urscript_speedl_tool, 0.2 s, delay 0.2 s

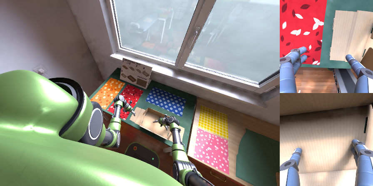R 215 993 270, 0 100 1, 89 0 -45, 126, tips 0 -75 146, 12 73 147, -12 73 147. L -110 944 387, 5 100 0, 89 -5 -45, 102, tips 0 60 146, 12 -59 147, -12 -59 147. Base. Camera 1010, 0 83 56, 100 0 0

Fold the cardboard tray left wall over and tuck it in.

speedl(in_tool([-0.055, 0.000, 0.001, 0.00, 0.00, 0.00]), a=5) # right
rq_move(23) # right
set_thumb([0.000, 0.000, 0.000]) # right
set_index([0.000, 0.000, 0.000]) # right
set_middle([0.000, 0.000, 0.000]) # right
speedl(in_tool([-0.094, 0.018, 0.000, -0.17, 0.06, -0.01]), a=5) # left
rq_move(116) # left
set_thumb([0.000, -0.032, -0.020]) # left
set_index([0.000, 0.031, -0.020]) # left
set_middle([0.000, 0.036, -0.025]) # left
set_base([0.000, 0.000, 0.00])
